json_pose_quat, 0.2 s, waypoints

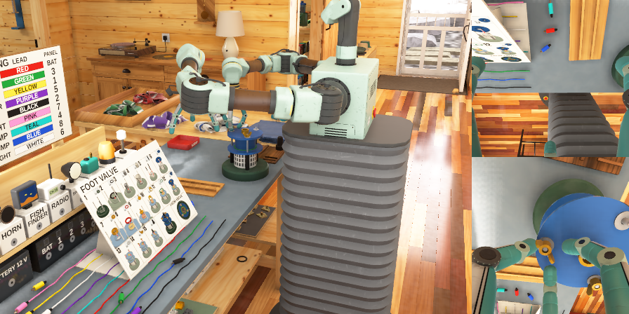R 504 -205 982, 0 0 -100, -94 34 0, 34, tips 0 -26 147, 21 12 146, -22 12 146. L 513 136 1083, 0 0 -100, 48 -88 0, 142, tips 0 88 144, 76 -44 143, -76 -44 143. Base. Camera -229 1597 1601, 35 -86 -36, -93 -37 -1
{"right": {"position": [0.504, -0.205, 0.982], "rotation": [0.000, -0.574, 0.819, 0.001], "gripper": 0.034, "thumb": [0.000, -0.026, 0.147], "index": [0.021, 0.012, 0.146], "middle": [-0.022, 0.012, 0.146]}, "left": {"position": [0.513, 0.136, 1.083], "rotation": [0.002, -0.968, -0.250, 0.001], "gripper": 0.142, "thumb": [0.000, 0.088, 0.144], "index": [0.076, -0.044, 0.143], "middle": [-0.076, -0.044, 0.143]}, "base": [0.000, 0.000, 0.000]}

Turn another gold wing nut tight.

{"right": {"position": [0.506, -0.202, 0.982], "rotation": [0.000, -0.291, 0.957, 0.000], "gripper": 0.035, "index": [0.022, 0.013, 0.146]}, "left": {"position": [0.512, 0.136, 1.083]}}
